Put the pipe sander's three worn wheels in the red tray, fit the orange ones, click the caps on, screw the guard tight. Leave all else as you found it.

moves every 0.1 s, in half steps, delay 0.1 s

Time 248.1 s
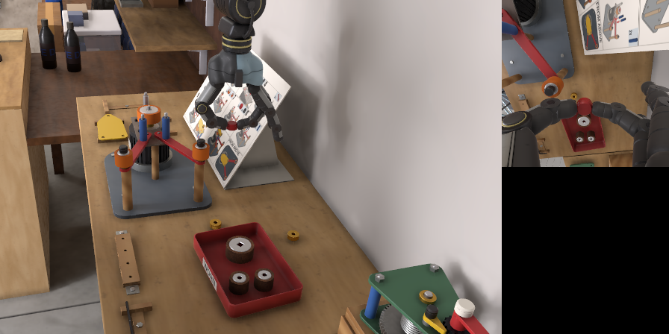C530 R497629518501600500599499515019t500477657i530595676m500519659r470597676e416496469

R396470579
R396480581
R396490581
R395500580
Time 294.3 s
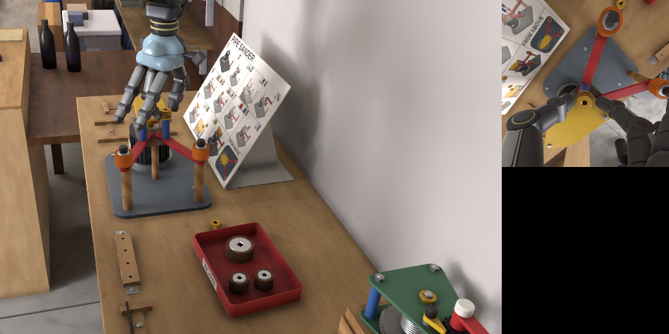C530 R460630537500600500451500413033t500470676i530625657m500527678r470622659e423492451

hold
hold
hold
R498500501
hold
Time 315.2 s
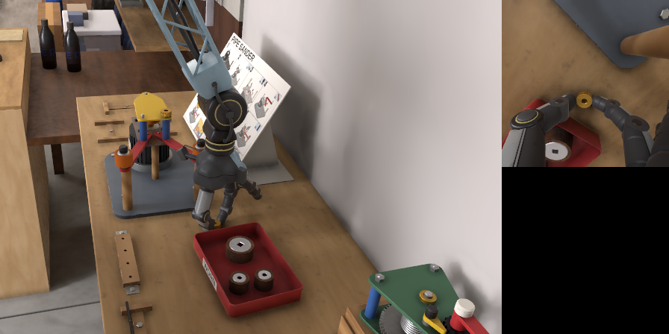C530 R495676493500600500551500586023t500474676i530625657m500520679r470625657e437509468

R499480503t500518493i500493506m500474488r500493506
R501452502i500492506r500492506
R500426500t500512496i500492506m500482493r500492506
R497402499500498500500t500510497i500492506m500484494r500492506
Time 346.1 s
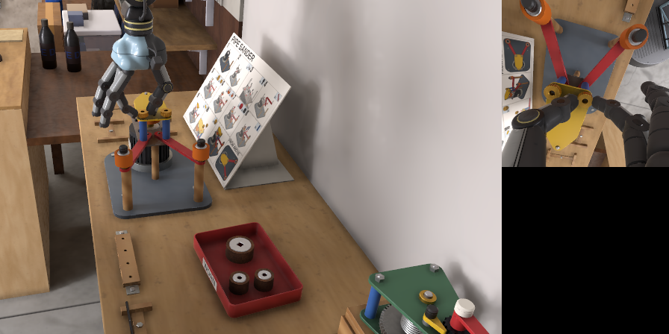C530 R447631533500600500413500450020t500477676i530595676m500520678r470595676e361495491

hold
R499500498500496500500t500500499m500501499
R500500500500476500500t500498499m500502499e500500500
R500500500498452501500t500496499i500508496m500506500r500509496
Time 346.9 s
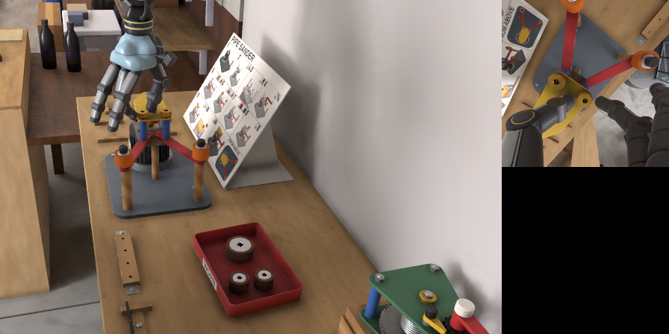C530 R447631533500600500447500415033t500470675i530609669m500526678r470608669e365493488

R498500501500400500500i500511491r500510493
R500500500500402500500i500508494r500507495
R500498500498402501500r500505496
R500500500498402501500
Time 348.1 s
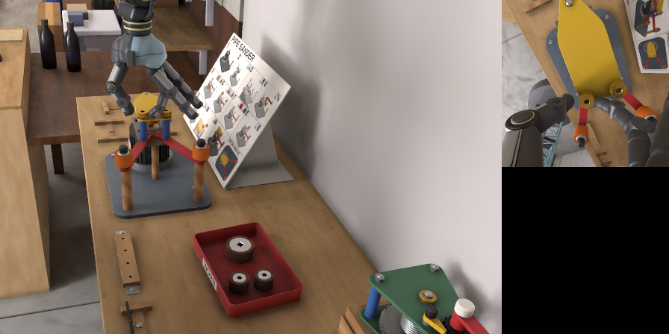C530 R447630533501600500600499500033t500470676i530624657m500527678r470625657e384486471

R500498500501406502500
R500498500501406502500
R502500499500406500500
R500502500498406501500e515500490
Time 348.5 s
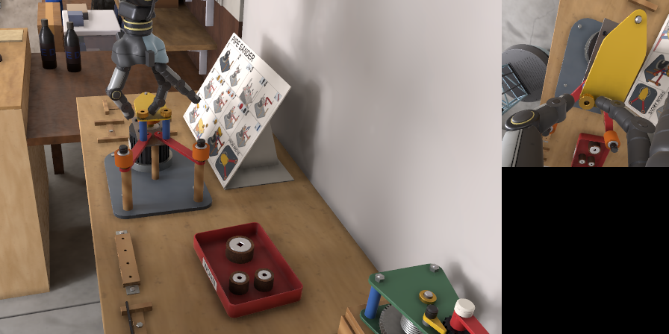C530 R447630533500600501577500564033t500470676i530624657m500527678r470625657e389485468

R500500500498406501500
R500498500500406500500
R502500499500406500500
R501500497500404500500
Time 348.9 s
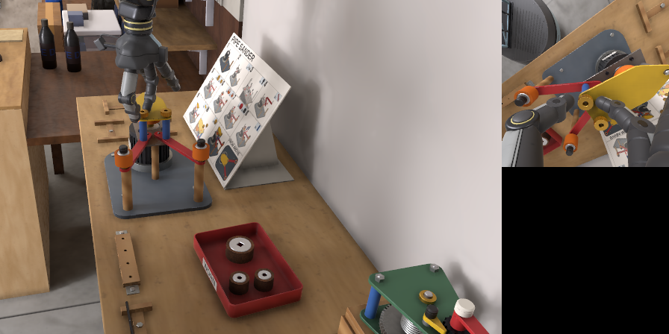C530 R447630533500600500520500598033t500470676i530624657m500527678r470625657e392485465

R500500500498404501500
R500500500500406500500
R500500500501406502500
R500500500500406500500
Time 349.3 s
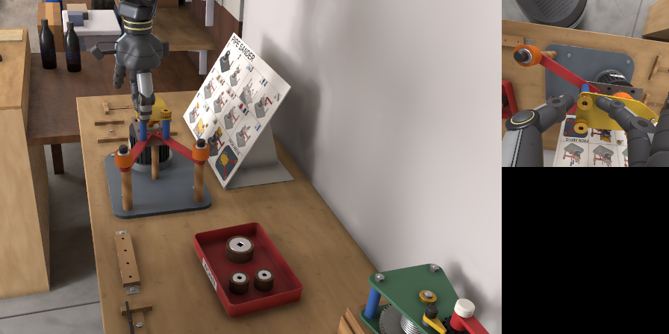C530 R447630533501600500453500588033t500470676i530624657m500527678r470625657e397485462

R500500500500406500500
R498500501498406501500
R500500500498404501500
R500500500500404500500
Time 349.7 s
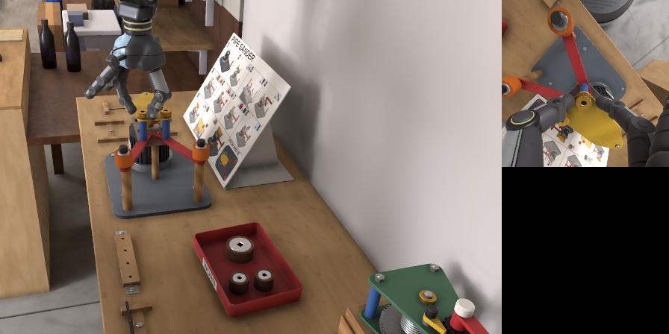C530 R447630533500600500408500538033t500470676i530624657m500527678r470625657e401485459

R500500500501406502500
R500500500500406500500
R501500502500406500500e518502488
R500500500500406500500
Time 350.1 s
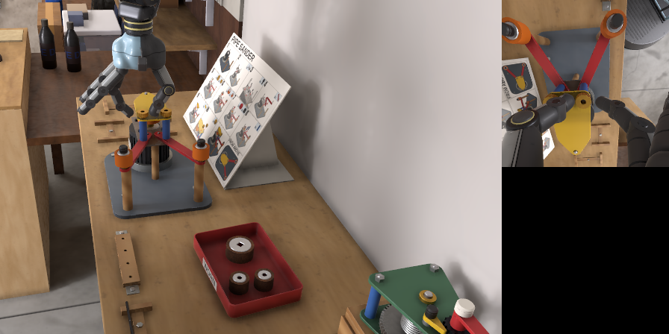C530 R447630533500600500404500471033t500470676i530624657m500527678r470625657e406486456

R500500500500408500500
R500500500501420502500e533506478
R500500500501436502500e542510472
R502498499500464500500
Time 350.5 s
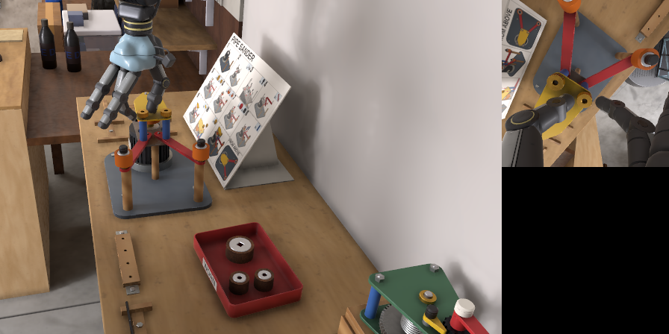C530 R447630533500600500442500419033t500470676i530624657m500527678r470625657e411486452

hold
hold
hold
R500502500500504500500t500501500m500499500e509504496
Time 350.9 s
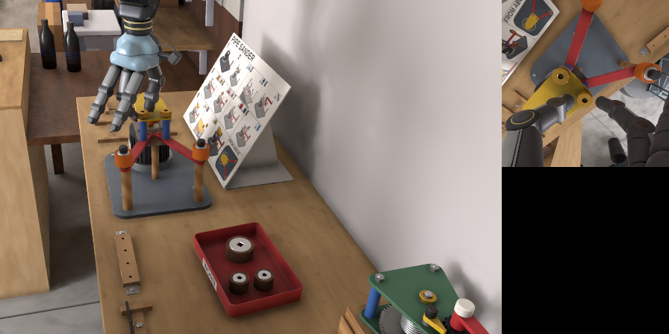C530 R447630533500600500455500410033t500470676i530624657m500527678r470625657e414487450

R498504501500508500500t500505500m500496500e513504494
Rt500508500
Rt500504500m500496500
Rt500504500m500496500
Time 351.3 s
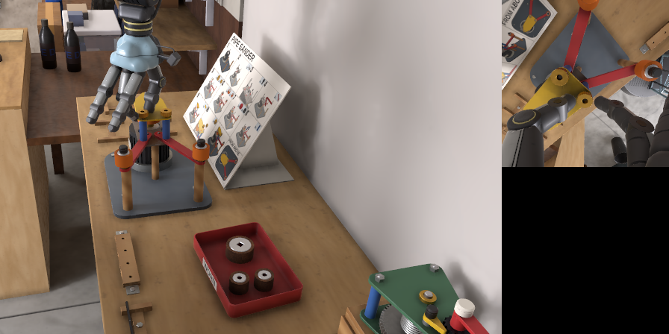C530 R447631533500600500452500412027t500474676i530624657m500524678r470625657e415488449

R499500498500504500500t500499500m500496500
R501500497500524500500t500501500m500499500
R500500500500548500500t500508497i500498501m500490496r500498501
R500500500500572500500t500516494i500495504m500479491r500495504
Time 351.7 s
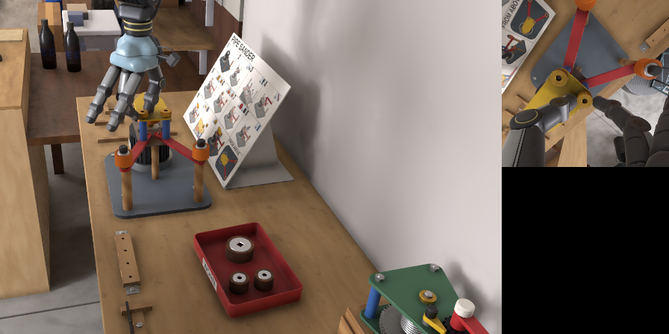C530 R447630533500600500447501415024t500474676i530624657m500521678r470625657e415488450

R502500499500588500500t500522491i500492506m500471486r500493506
R501498497500596500500t500520492i500492506m500472487r500492506
R501498497500596500500t500521492i500492506r500492506
R501498497500594500500i500492505r500492506
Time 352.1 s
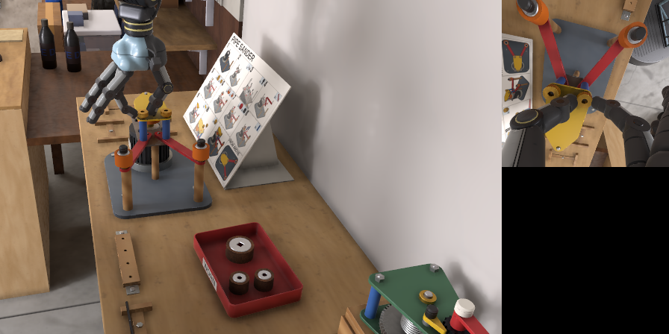C530 R447631533500600500409500459019t500476675i530617663m500519677r470618662e410487453

R499498496500594500500i500492505r500492505
R499498496500596500500i500492505r500492505
R497498495500596500500i500492505r500492505
R497498495498594501500i500492505r500492505
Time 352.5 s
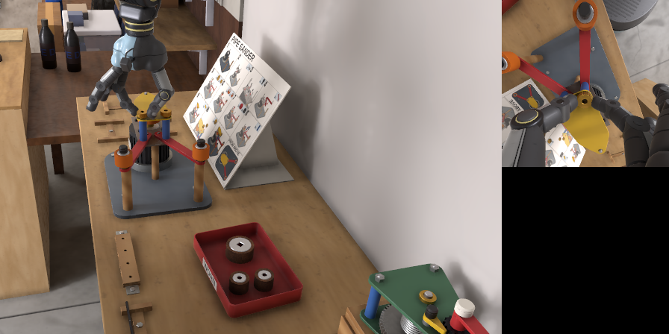C530 R447631533500600501404500526019t500476675i530608669m500519677r470608669e406486456

R497498495498594501500t500520492i500492504r500492505
R497498495500594500500i500492504r500493503
R494496494500594500500
R494498494500594500500
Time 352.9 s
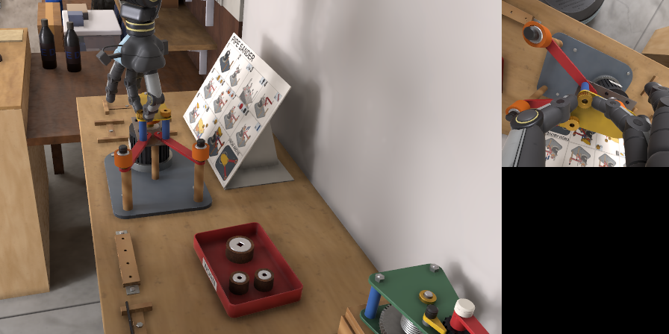C530 R448631533500600501442500581019t500477675i530598674m500519677r470599675e401485459

R493498497498594501500i500498501r500497501
R493496497498594501500
R493498497500594500500
R492496498500594500500
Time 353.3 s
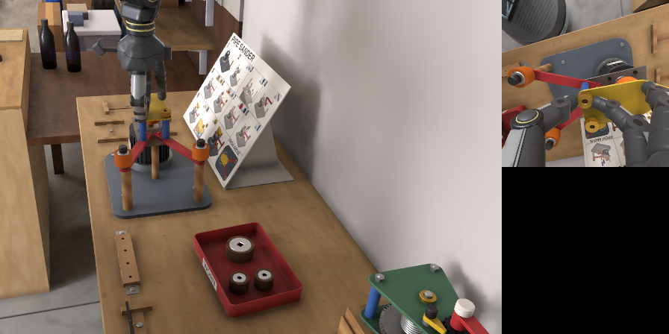C530 R448631533500600500506500600019t500477675i530595676m500519677r470595676e397485462

R493496500500594500500
R493498500500594500500
R492496503500594500500
R492496503500594500500
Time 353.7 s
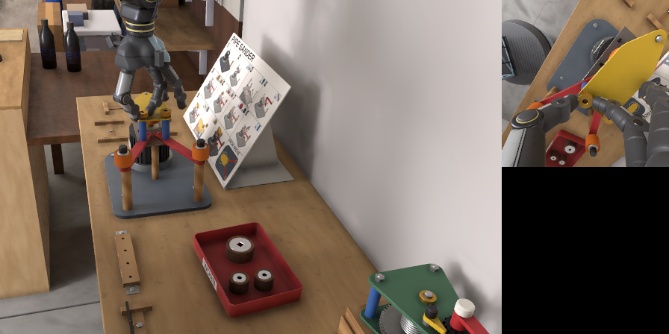C530 R448631532500600501567499574019t500477675i530595676m500520677r470594676e393485465

R495496503500594500500
R495496503500594500500
R495496503500594500500
R496496505500594500500
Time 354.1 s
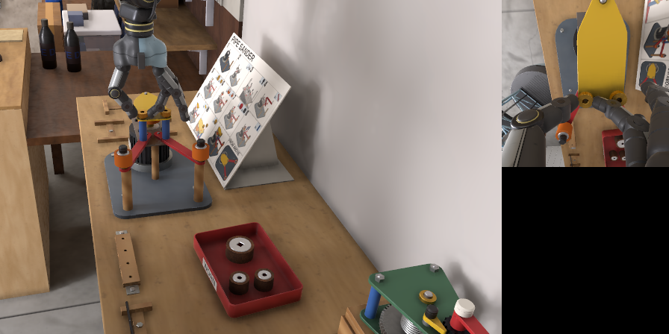C530 R447631532500600500599500515019t500478675i530595676m500520677r470594676e389485468

R496496505500594500500
R498496504502594499500
R498496504502594499500
R499496506502594499500
